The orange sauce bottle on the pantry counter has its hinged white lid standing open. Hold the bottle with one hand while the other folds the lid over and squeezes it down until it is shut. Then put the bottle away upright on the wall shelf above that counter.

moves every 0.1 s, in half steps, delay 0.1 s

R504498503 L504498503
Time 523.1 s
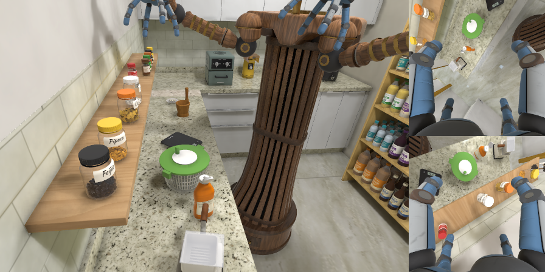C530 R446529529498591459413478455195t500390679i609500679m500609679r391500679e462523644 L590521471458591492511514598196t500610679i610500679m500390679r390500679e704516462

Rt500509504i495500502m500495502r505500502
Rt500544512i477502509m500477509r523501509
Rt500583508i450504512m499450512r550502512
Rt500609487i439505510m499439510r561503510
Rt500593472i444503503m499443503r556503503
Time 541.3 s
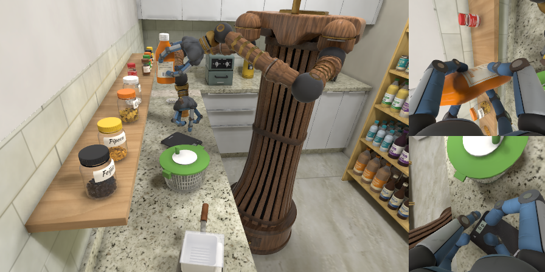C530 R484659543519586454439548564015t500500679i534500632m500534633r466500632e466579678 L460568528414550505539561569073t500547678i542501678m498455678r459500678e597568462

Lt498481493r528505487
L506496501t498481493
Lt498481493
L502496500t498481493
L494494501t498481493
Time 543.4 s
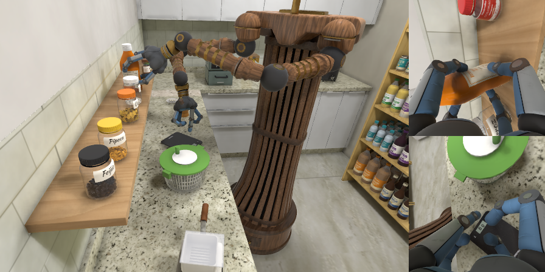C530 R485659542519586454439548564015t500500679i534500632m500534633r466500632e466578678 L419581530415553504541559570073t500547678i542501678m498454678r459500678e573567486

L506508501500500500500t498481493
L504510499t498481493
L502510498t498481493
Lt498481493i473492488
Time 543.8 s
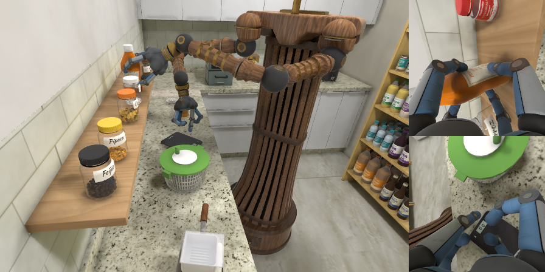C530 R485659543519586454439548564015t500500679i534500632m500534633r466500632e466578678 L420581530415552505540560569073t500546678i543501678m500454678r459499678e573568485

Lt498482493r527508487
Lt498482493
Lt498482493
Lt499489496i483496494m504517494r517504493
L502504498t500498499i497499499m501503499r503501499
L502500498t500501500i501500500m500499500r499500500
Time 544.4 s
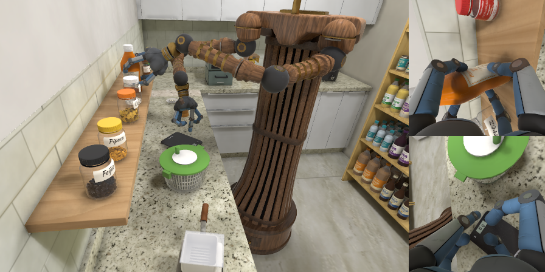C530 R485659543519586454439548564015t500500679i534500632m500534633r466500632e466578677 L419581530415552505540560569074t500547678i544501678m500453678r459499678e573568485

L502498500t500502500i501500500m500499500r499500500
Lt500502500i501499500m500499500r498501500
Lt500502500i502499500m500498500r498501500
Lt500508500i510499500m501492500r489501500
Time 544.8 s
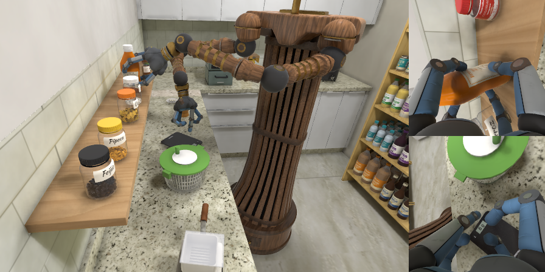C530 R485659542519586454439548564015t500500679i534500632m500534633r466500632e466578678 L419581530415553505541559570079t500549678i546502678m499451678r456498678e573568486

L506498501t500514500i518498500m501485500r480502500
L510498499t500516500i519499500m500484500r480501500e497508504
L520496499t500509500i512499500m500489500e500508498
L531494498t500504501i505500501e510510489
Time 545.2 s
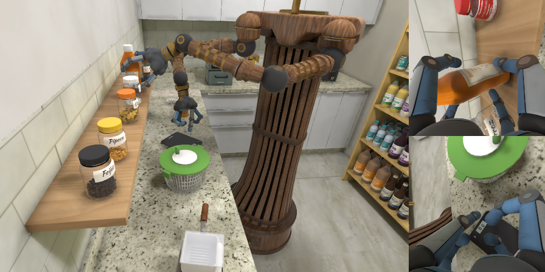C530 R485659543519586454439548564015t500500679i534500632m500534633r466500632e466578678 L421582530415553504541559570110t500565678i564500678m500436678r437500678e573569485

L542492500e517506480
L555494499r499500501
L561492498
L567490497
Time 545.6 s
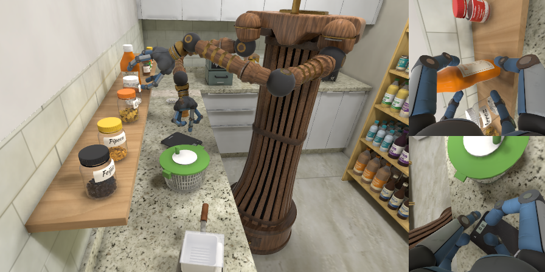C530 R485659542519586454439548564015t500500679i534500632m500534633r466500632e466578678 L431580529415553504540559570112t500566679i566500679m500434678r434500679e580570478

L573488496
L579486497
L585486497
L585484497e543510465
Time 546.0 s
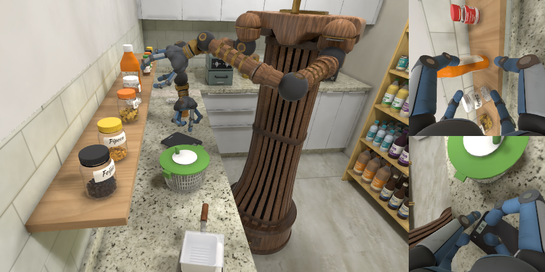C530 R485659542519586454439548564015t500500679i534500632m500534633r466500632e466578678 L447578528415552504540560570112t500566679i566500679m500434678r434500679e590571468

L577486496
L561490498
L542492500
L526494500
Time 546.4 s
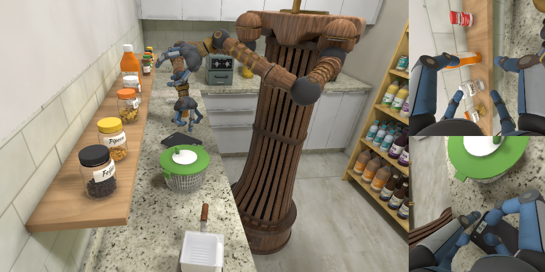C530 R485659542519586454439548564015t500500679i534500632m500534633r466500632e466578678 L460575527415553504540559570112t500566679i566500679m500434678r434500679e597572463

L514496502
hold
hold
hold
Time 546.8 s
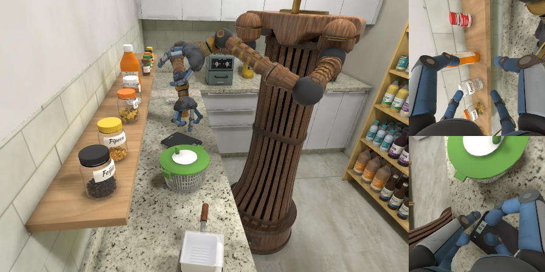C530 R485659543519586454439548564015t500500679i534500632m500534633r466500632e466578678 L461575528415553505541559570112t500566679i566500679m500434678r434500679e598572462

hold
hold
hold
hold
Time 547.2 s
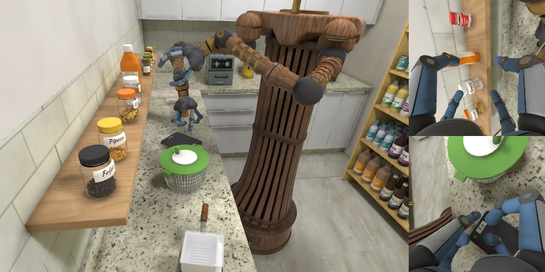C530 R485659542519586454439548564015t500500679i534500632m500534633r466500632e466578678 L462575528415553505541559570112t500566679i566500679m500434678r434500679e598572462

hold
hold
hold
hold
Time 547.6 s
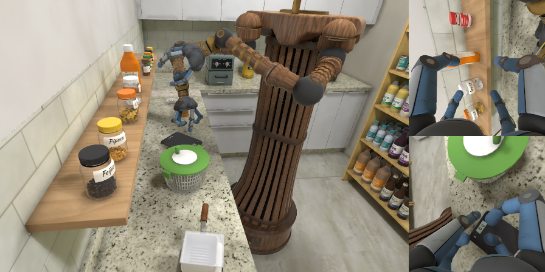C530 R485659542519586454439548564015t500500679i534500632m500534633r466500632e466578678 L462575528415553505541559570112t500566679i566500679m500434678r434500679e598572462

done
